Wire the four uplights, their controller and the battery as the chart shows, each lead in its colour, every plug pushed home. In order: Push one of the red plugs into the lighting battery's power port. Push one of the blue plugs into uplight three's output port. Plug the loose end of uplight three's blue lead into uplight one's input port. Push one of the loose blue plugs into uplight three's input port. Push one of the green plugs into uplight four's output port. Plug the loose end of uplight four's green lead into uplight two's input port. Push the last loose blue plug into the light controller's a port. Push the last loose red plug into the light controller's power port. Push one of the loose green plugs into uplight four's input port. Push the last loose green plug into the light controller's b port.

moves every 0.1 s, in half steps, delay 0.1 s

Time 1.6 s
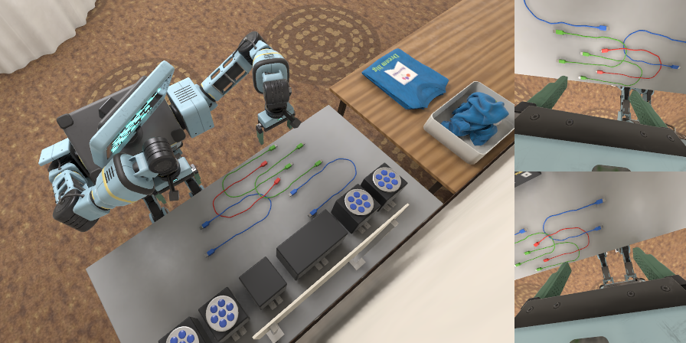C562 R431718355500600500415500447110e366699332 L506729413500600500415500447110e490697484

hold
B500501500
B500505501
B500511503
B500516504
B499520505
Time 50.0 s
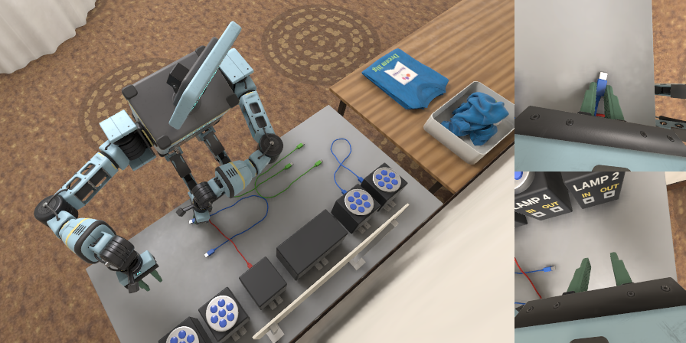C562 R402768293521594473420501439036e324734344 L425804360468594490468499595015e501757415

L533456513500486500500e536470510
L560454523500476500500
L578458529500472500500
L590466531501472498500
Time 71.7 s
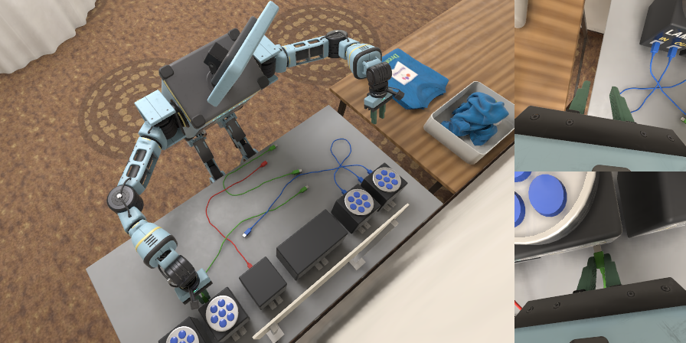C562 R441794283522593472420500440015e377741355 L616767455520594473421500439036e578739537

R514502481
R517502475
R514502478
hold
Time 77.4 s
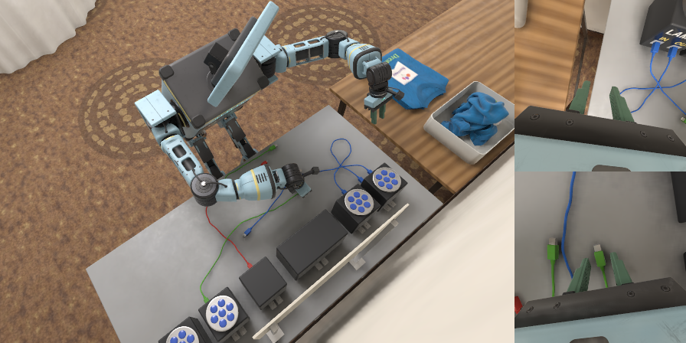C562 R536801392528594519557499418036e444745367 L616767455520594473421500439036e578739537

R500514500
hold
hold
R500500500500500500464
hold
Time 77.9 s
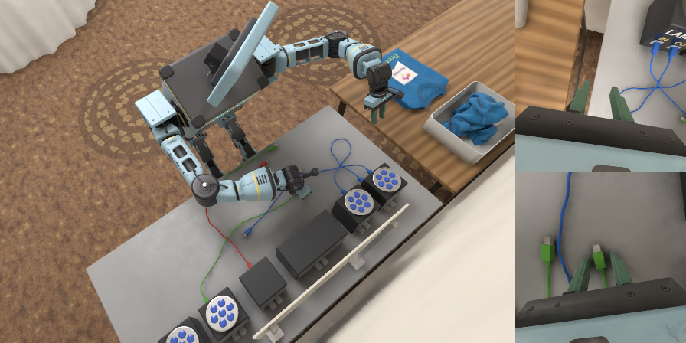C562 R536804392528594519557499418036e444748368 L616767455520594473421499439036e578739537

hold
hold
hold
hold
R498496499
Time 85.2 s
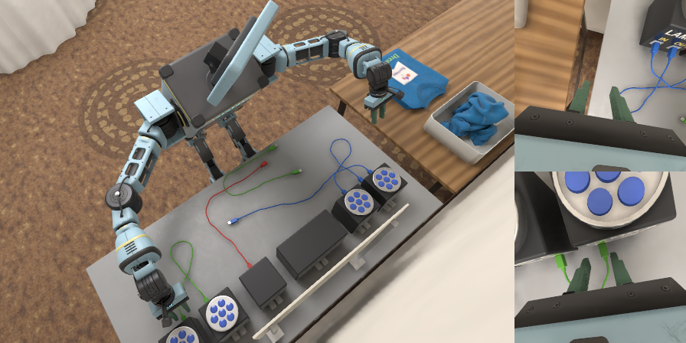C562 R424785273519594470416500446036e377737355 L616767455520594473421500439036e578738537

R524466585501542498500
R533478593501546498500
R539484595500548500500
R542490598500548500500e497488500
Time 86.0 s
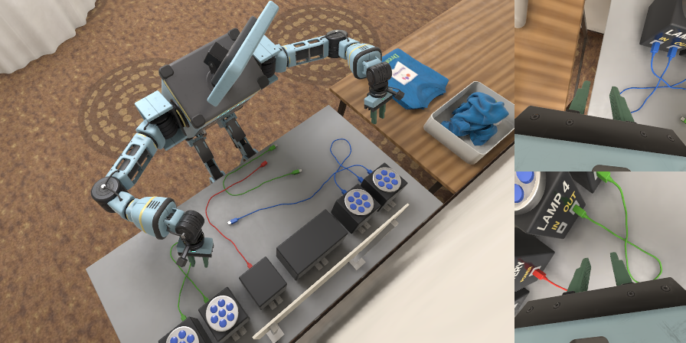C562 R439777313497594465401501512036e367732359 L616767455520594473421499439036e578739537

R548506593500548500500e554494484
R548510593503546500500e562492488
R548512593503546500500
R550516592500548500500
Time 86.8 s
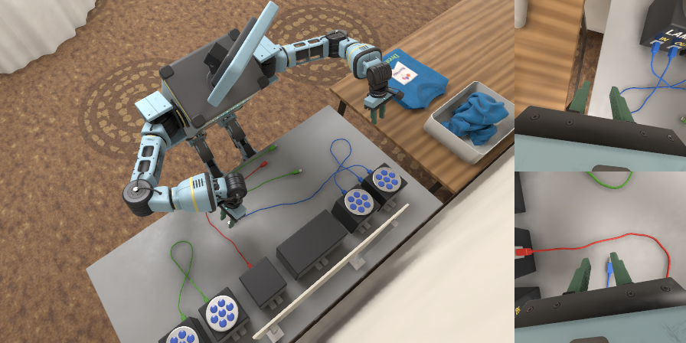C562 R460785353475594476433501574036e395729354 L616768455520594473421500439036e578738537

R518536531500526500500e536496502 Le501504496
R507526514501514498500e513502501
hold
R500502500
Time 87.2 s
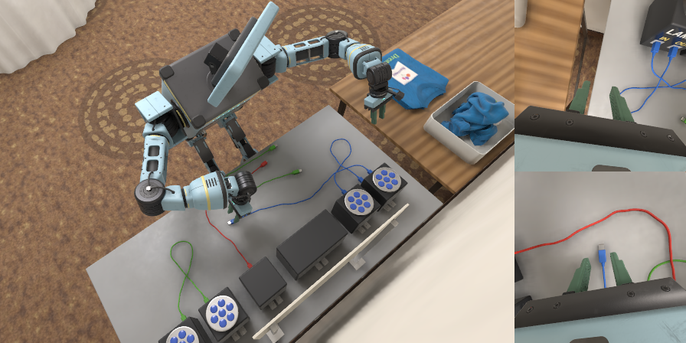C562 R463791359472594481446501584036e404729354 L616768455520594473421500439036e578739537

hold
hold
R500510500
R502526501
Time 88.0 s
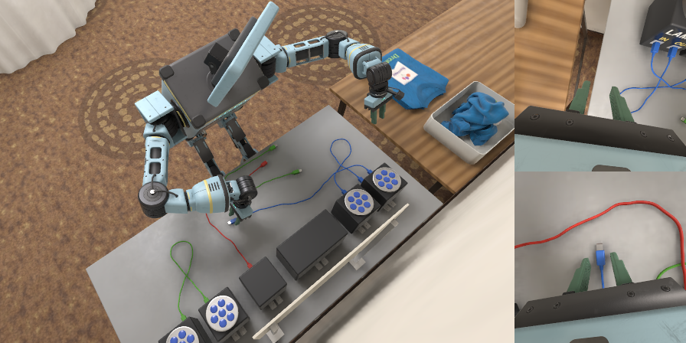C562 R463801359471594482446500584036e405733353 L616767455520594473421500439036e578739537

R499518502
hold
hold
R500500500500500500464
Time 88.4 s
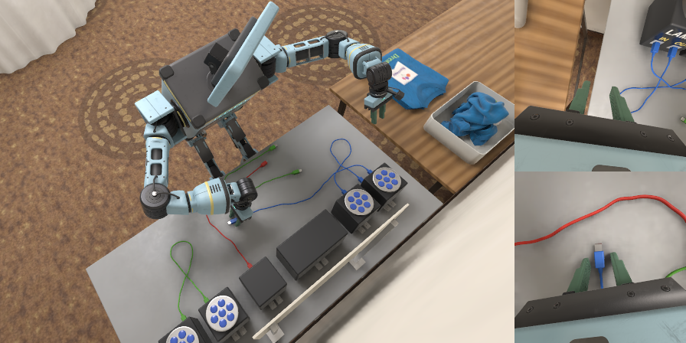C562 R463804359472594481446500584036e405736353 L616767455520594473421499439036e578739537

hold
hold
hold
hold
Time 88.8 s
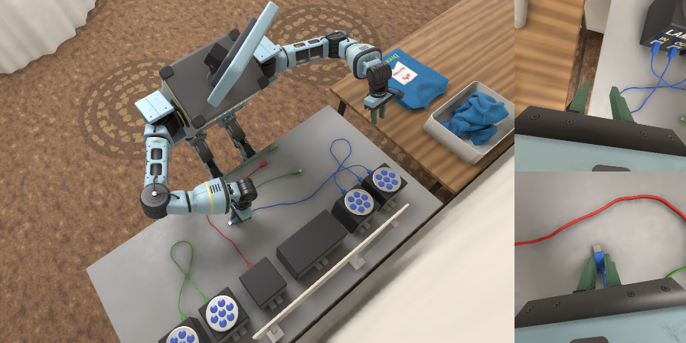C562 R463804359472594481446500584015e405736353 L616767455520594473421499439036e578739537

R503488500500498500500
R507468501500492500500
R517454505500480500500e506472502
R530448508500466500500e519462506
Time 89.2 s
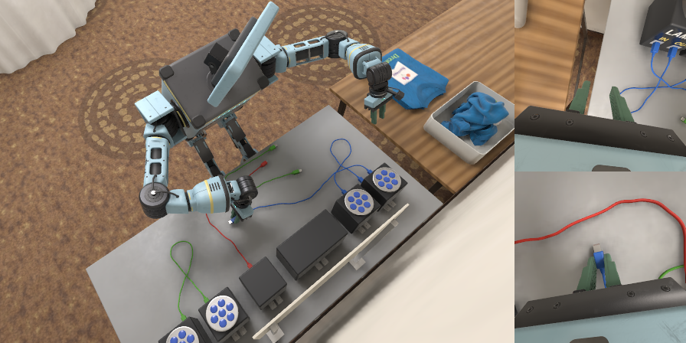C562 R464799359473594480442500581015e405734353 L616767455520594473421500439036e578739537

R547448510500456500500
R559454512500454500500
R568464514500456500500
R573472517500454500500
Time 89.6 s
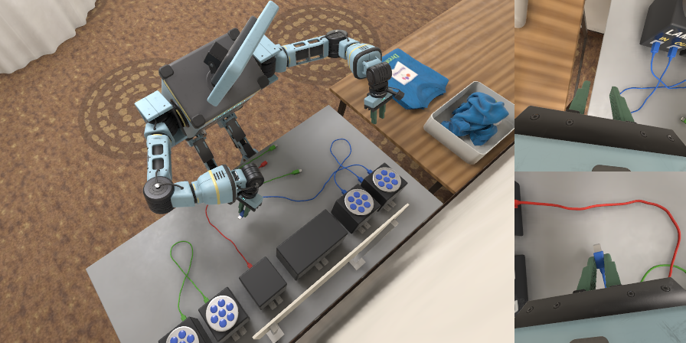C562 R475789362480594472419500558015e411727355 L616767455520594473421500439036e578739537

R576480516500454500500
R576486516501454498500
R577492515501454498500e548490518
R577496515498454499500
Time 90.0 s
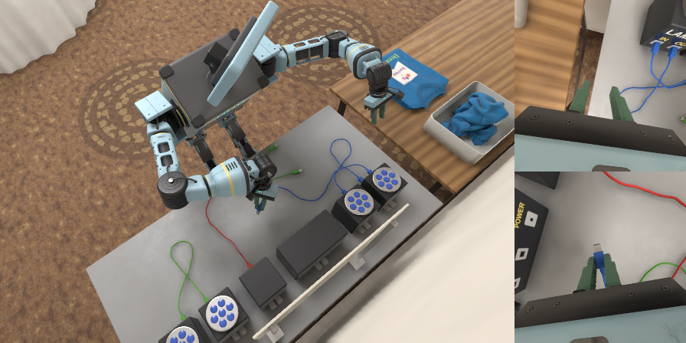C562 R492785366491594468403500526015e423725358 L616767455520594473421500439036e578739537

R577500515498454499500
R577504515501454498500
R577508512501454498500
R579512511498454499500
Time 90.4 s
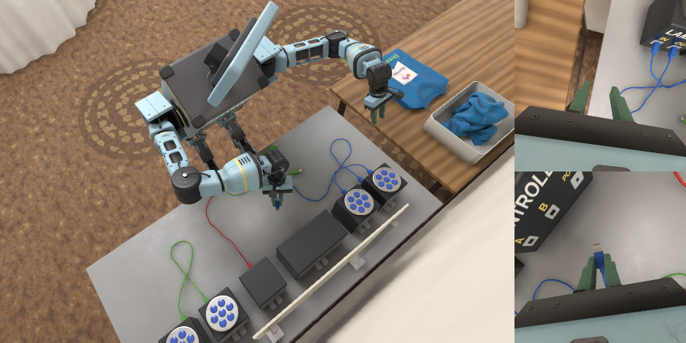C562 R509785369503594467400500491015e434726362 L616767455520594473421500439036e578739537

R577518509498454499500
R575524505498454499500e540518522
R568526498500454500500e534520519
R557528489501454498500e522524511
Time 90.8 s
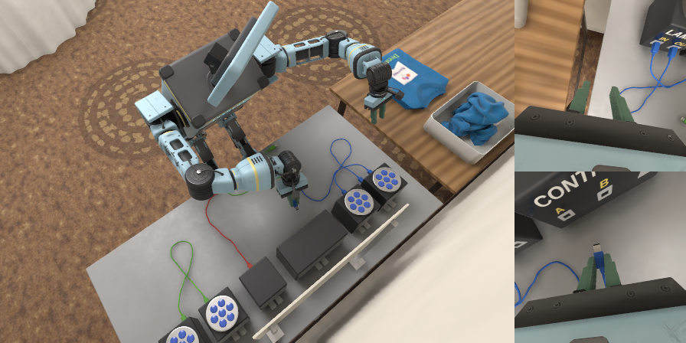C562 R526789370514594469410500457015e443729367 L616767455520594473421500439036e578739537

R546524481501466498500e516522509
R531516477498484499500e513514509
R517508480
hold
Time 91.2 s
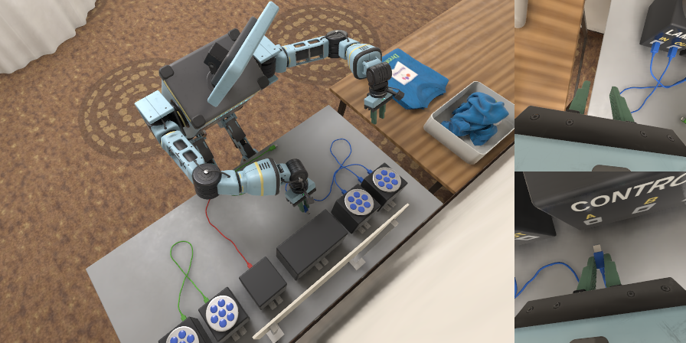C562 R535793366521594473420500439015e448734370 L616767455520594473421500439036e578739537

hold
R500500497
R508500485
R515502474
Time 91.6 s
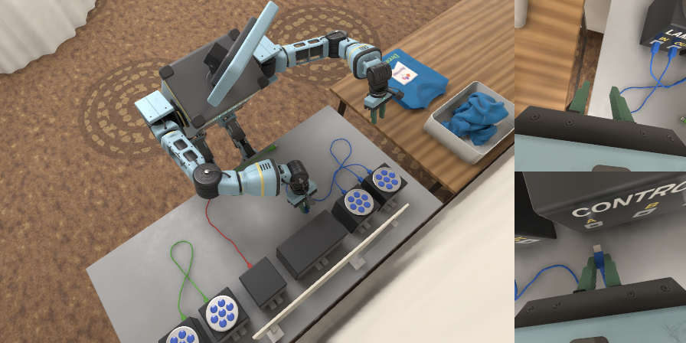C562 R536794365521594473420500439015e448734370 L616767455520594473421500439036e578739537

R517502472
R514500478
R509500487
R505502491
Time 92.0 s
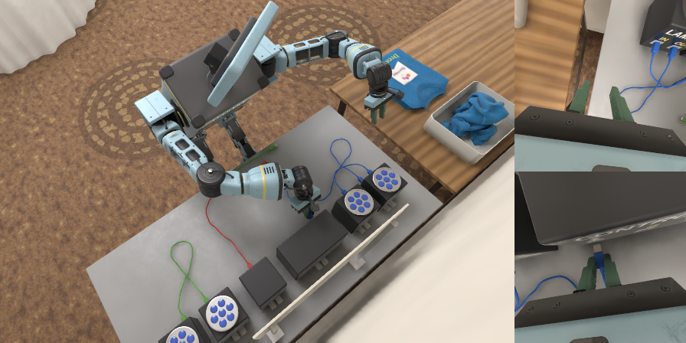C562 R539794360521594473420500440015e451736372 L616767455520594473421500439036e578739537

R505504494
R505504494
R507502492
R509502487
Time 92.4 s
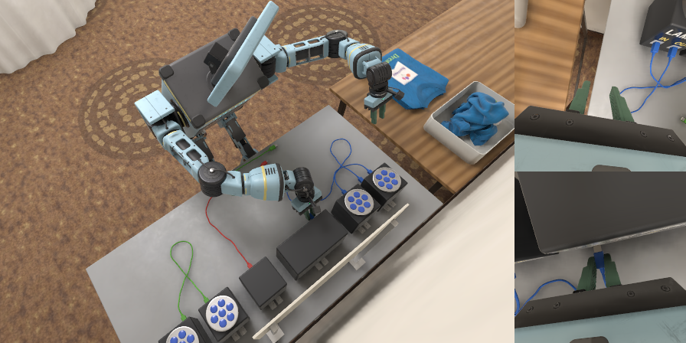C562 R540794358521594473420500439015e452736373 L616767455520594473421500439036e578739537

R514502481
R517502475
R514502478
hold
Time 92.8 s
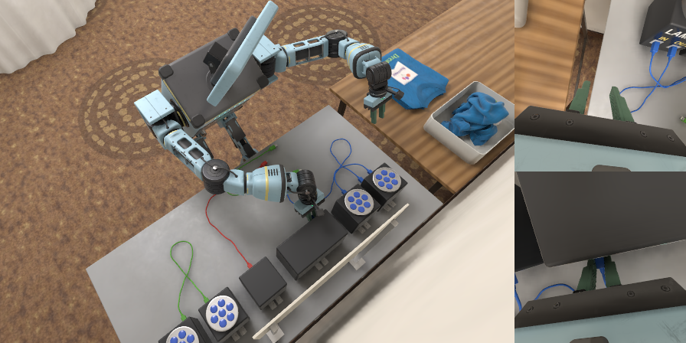C562 R542794356520595474420500440015e454738375 L616767455521594473421500439036e578739537

hold
R502502491
R498502499
R497502500
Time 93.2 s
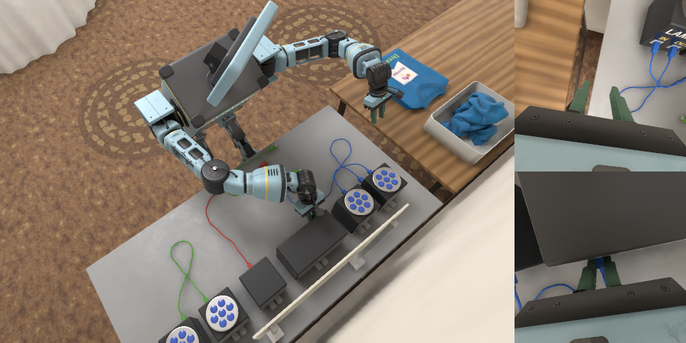C562 R542794356521594473420500439015e454738375 L616767455520594473421499439036e578739537

hold
hold
R497502500502502501521
hold
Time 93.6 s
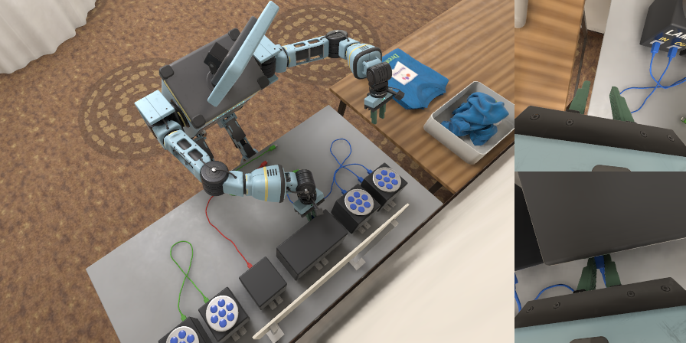C562 R542794356521594473420501439015e453737374 L616767455520594473421499439036e578739537

R499500502500500500500
hold
R500496500
R496480505e497480497
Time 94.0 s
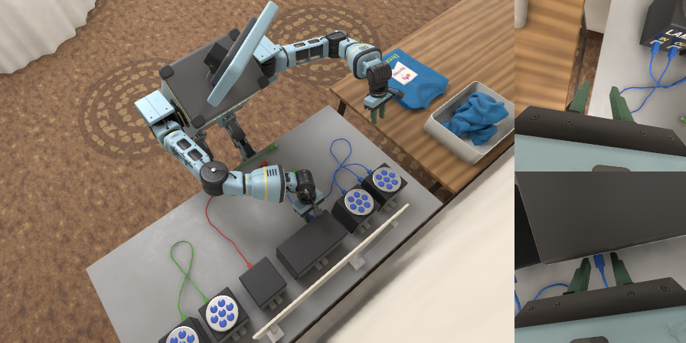C562 R542794357521594473420501440036e453738374 L616767455520594473421499439036e578739537

R492460512500498500500
R481446528500484500500
R469446542500468500500
R460454555501458498500
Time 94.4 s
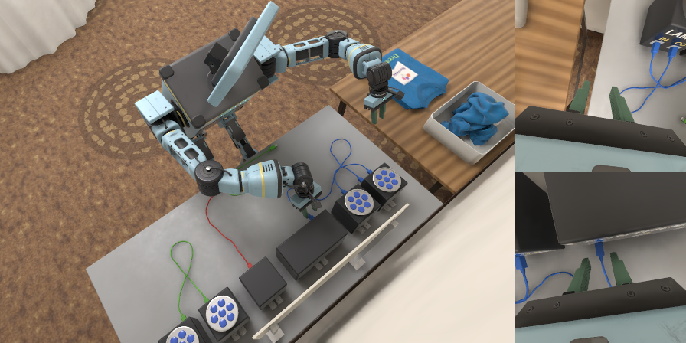C562 R539785361523594474426500433036e450732372 L616767455520594473421499439036e578739537

R455468567503454500500
R452478570502452501500e450480472
R451484571502452501500
R451490574502452501500
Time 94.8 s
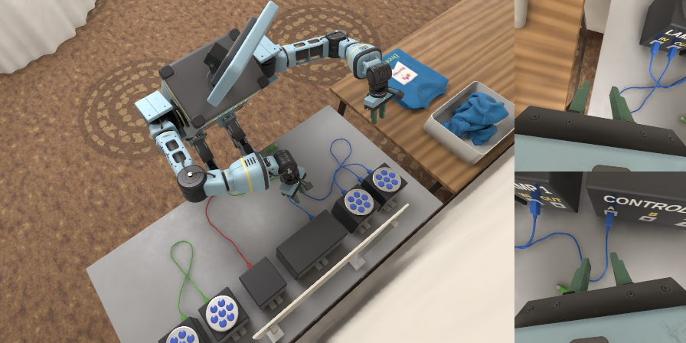C562 R528778375531594484453501412036e438727364 L616767455520594473421499439036e578739537

R451496574500454500500
R450498576500452500500
R450502576502452501500e469500486
R451504574502454501500e475500489
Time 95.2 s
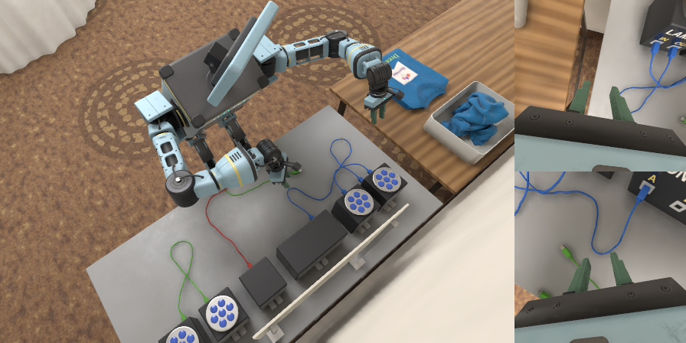C562 R517777392535594496487500401036e430727360 L616767455520594473421499439036e578739537

R451506574502452501500e481506491
R451510574502452501500e487510494
R451512574500452500500e491514495
R451520571500454500500e495518496
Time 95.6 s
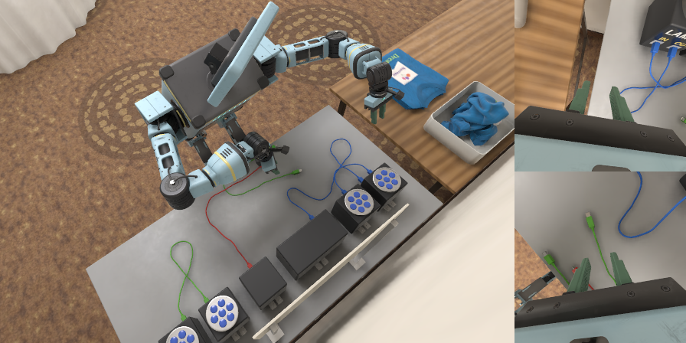C562 R506779408534594508523500403036e425728358 L616767455520594473421499439036e578739537

R453526568502454501500e501520498
R460532561502454501500e504522498
R466538550500456500500e504524498
R477538533500468500500
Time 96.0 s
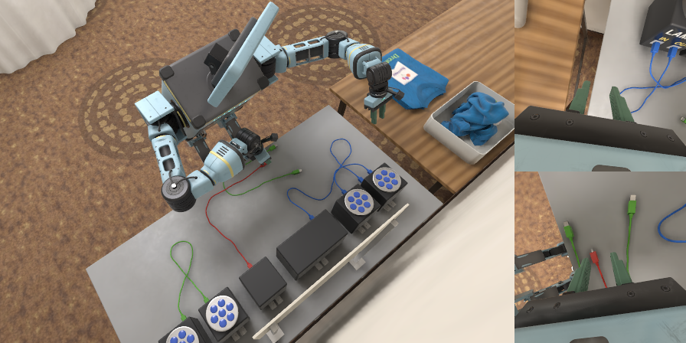C562 R497786422529594519556500417036e425732358 L616768455520594473421499439036e578739537

R490530518501482498500
R496520507502492501500
hold
hold
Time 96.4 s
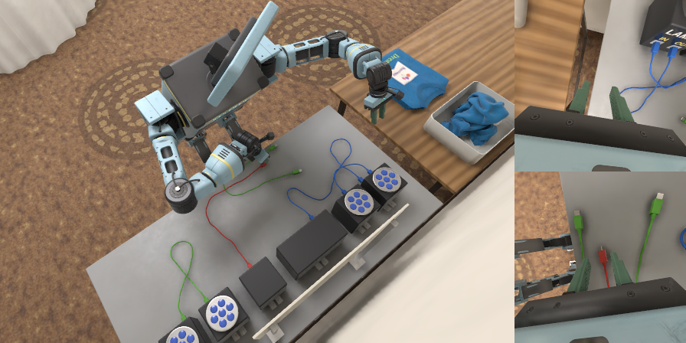C562 R494791426526594523566501425036e426736358 L616767455520594473421500439036e578739537

hold
R498516496500502500500
R500536494500504500500
R500546497498506499500
R498548499
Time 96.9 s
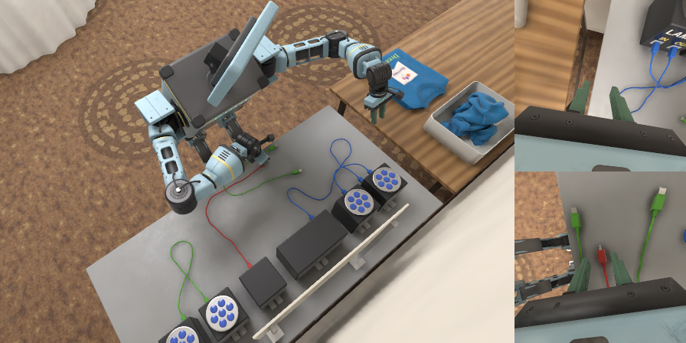C562 R494795425526594523565501424036e426739358 L616767455520594473421499439036e578739537

R500540500500502500500
R500528500
R500512500
hold
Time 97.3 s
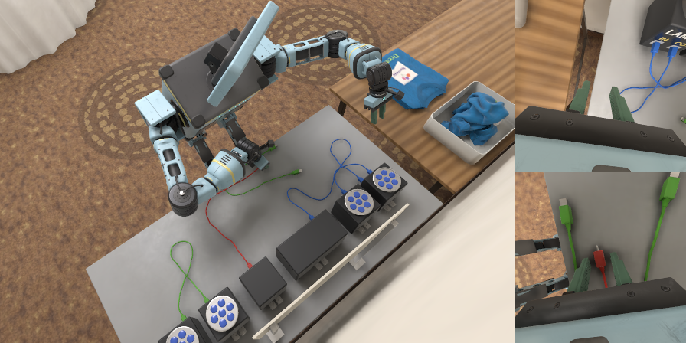C562 R494803425527594522563500422036e426744358 L616767455520594473421500439036e578739537

hold
R500500500500500500464
hold
hold
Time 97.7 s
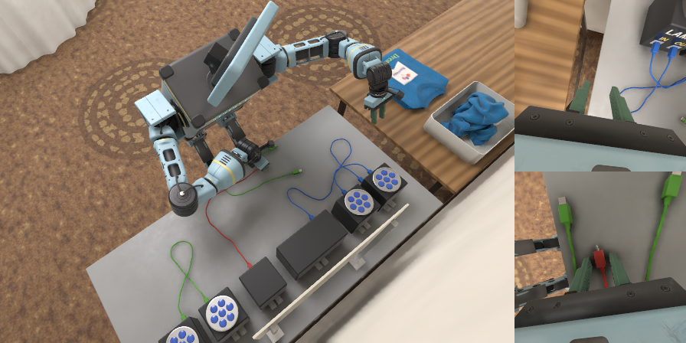C562 R494804425527594522563500422025e426745358 L616767455520594473421499439036e578739537

hold
R500498500
R501480496500504500500e497482497
R501462487500512500500e494468498
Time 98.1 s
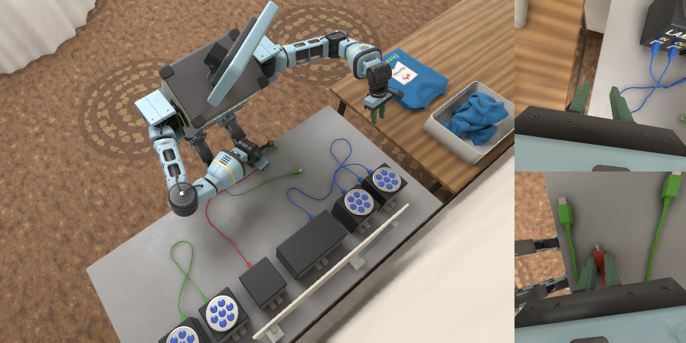C562 R494803425527594522563500422015e426745358 L616767455520594473421500439036e578739537

R501450472500526500500
R501444453500538500500
R502450438499542502500
R505458425500544500500
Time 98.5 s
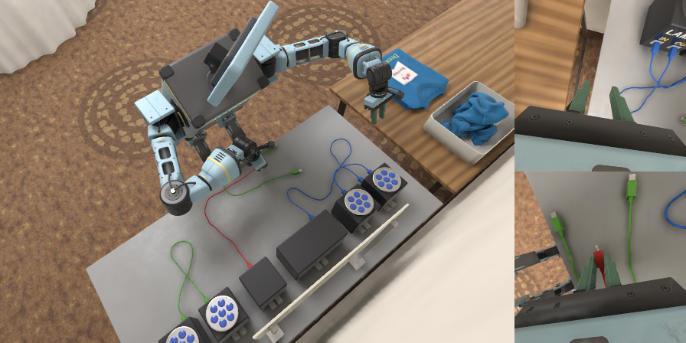C562 R495792417531594515544500410015e422737356 L616767455520594473421499439036e578739537

R506468417500546500500
R504478413500546500500
R504484410500546500500e463486494
R504490410499544502500e471486496
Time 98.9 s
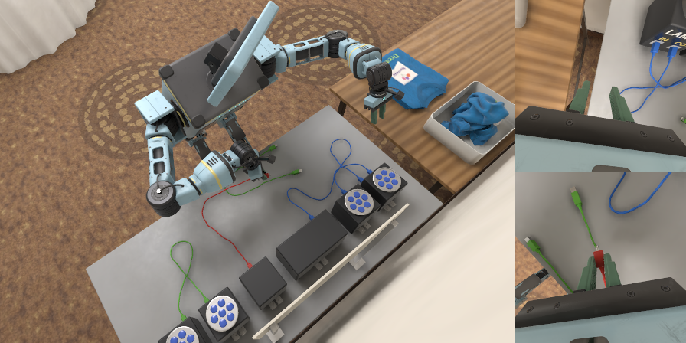C562 R496785398534594504510501401015e413734354 L616767455520594473421499439036e578739537

R504496413499544502500e479494497
R506500412498546499500e483500498
R506502412498544499500e486502498
R506506412500544500500e494498500
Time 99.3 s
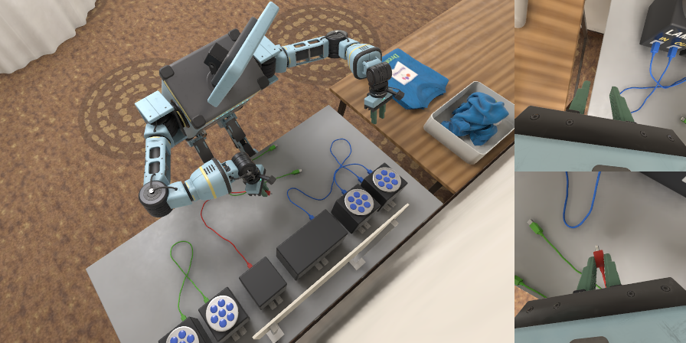C562 R497784379534594492476500403015e407732354 L616767455520594473421499439036e578739537

R507510413500544500500
R509514414497544500500
R509524414499546502500
R513524416500546500500
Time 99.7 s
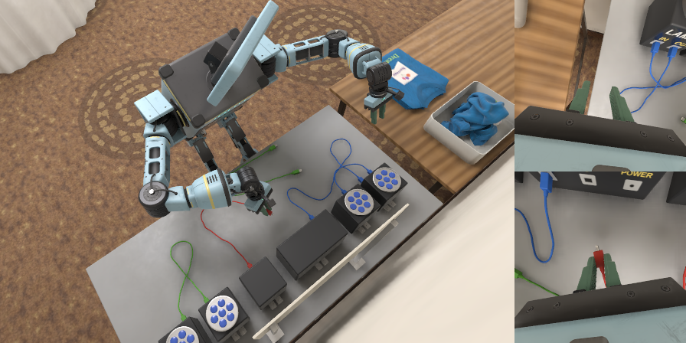C562 R498787359529594481445500417015e407733354 L616767455520594473421500439036e578738537

R515526425498544499500
R519526436498540499500e536508505
R521520452498526499500
R519510469
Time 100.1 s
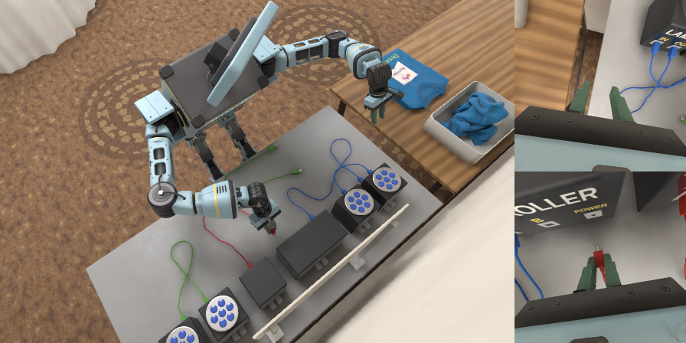C562 R502793344521594473421500438015e412736354 L616768455520594473421500439036e578739537

R510502485
R503500497500500500500
hold
hold
hold
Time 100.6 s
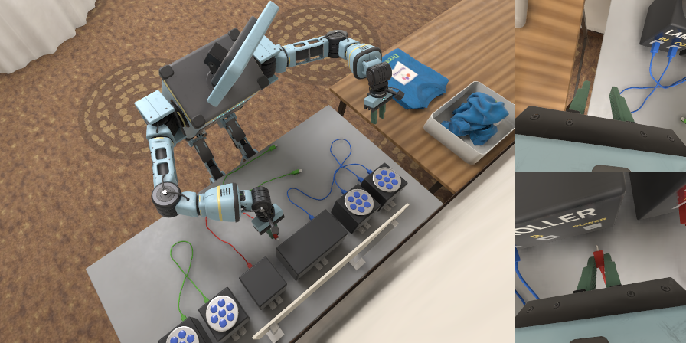C562 R504794341521594473420501440015e415737355 L616767455520594473421499439036e578739537

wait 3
R511500488
R518498476
R520500477
R516500482
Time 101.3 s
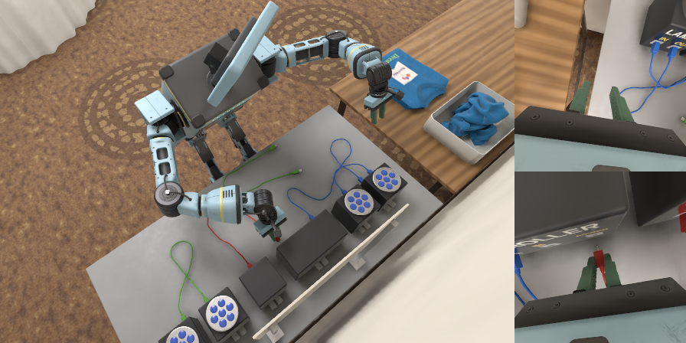C562 R506793337521594473420501440015e417737355 L616767455520594473421500439036e578739537

R509502487
R505502491
R504504493
R507504492
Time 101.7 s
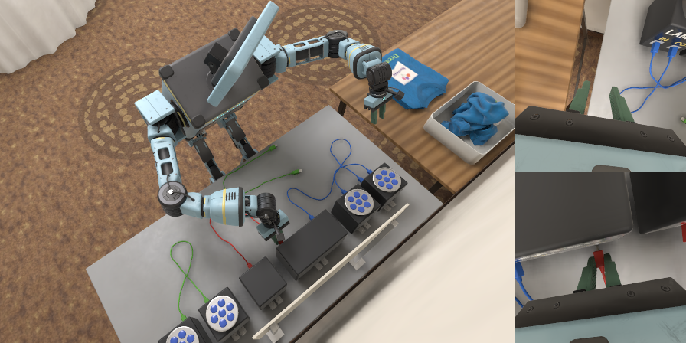C562 R508794335521594473420501440015e420738356 L616767455520594473421500439036e578739537

R508502491
R509502489
R513502482
R517502478
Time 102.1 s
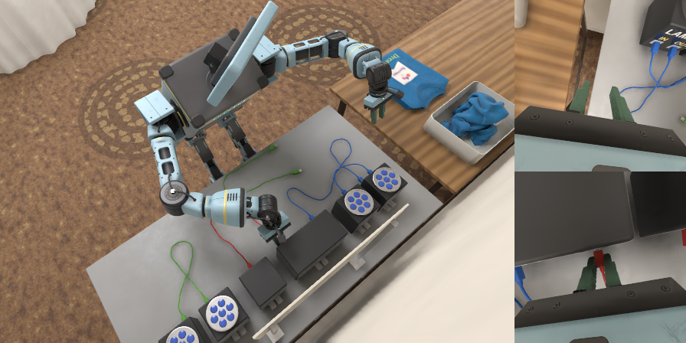C562 R509794333521594473420500440015e421738356 L616767455520594473421500439036e578739537

R513502482
hold
hold
R505502494
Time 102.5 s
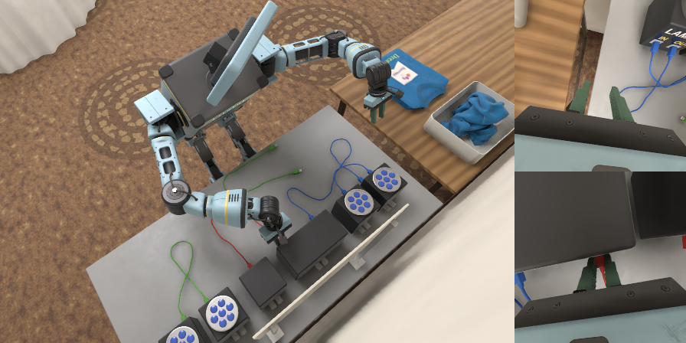C562 R510794333520594474420500440015e423738357 L616767455521594473421500439036e578739537

R499502502
R497502503e490494496
hold
hold
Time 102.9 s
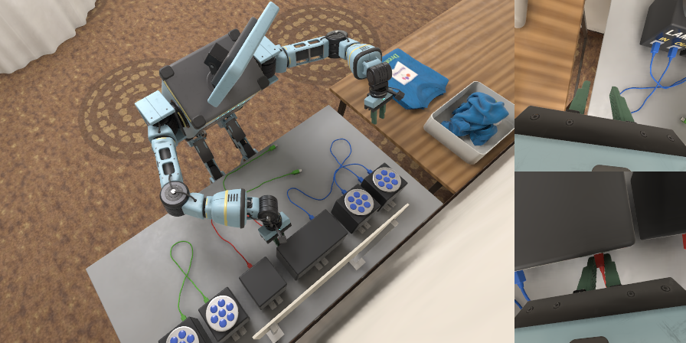C562 R510794333522594472420501440015e421738356 L616768455520594473421500439036e578739537

hold
R500502503500500503521
hold
R499500502500500500500
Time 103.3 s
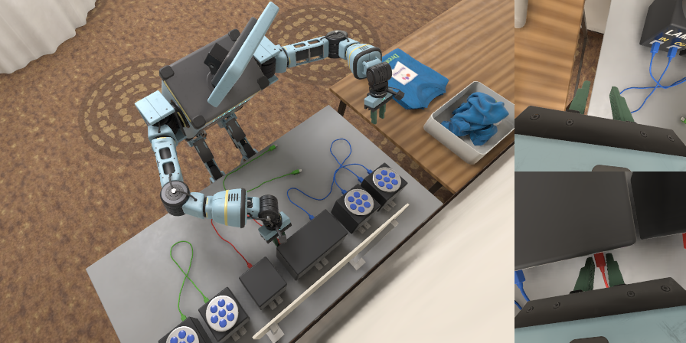C562 R510794333521594472420500440029e422737356 L616767455520594473421499439036e578739537

hold
R499496502
R498480506
R497460513500498500500
